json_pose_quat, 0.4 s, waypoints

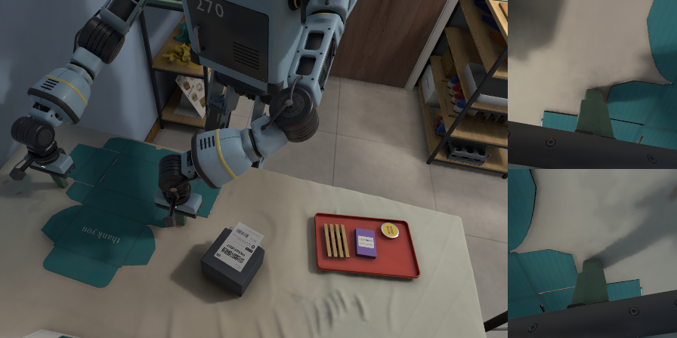R 588 -245 12, 0 -1 -100, 24 -97 1, 0. L 501 125 12, 0 0 -100, 22 -98 0, 0. Base. Camera 866 504 863, -58 -28 -77, -50 86 7
{"right": {"position": [0.588, -0.245, 0.012], "rotation": [0.007, 0.993, 0.122, 0.001], "gripper": 0.000}, "left": {"position": [0.501, 0.125, 0.012], "rotation": [0.001, -0.994, -0.111, 0.000], "gripper": 0.000}, "base": [0.000, 0.000, 0.000]}

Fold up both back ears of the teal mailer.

{"right": {"position": [0.584, -0.223, 0.012], "rotation": [0.007, 0.992, 0.124, 0.002]}, "left": {"position": [0.501, 0.119, 0.012], "rotation": [-0.003, -0.994, -0.111, -0.001]}}
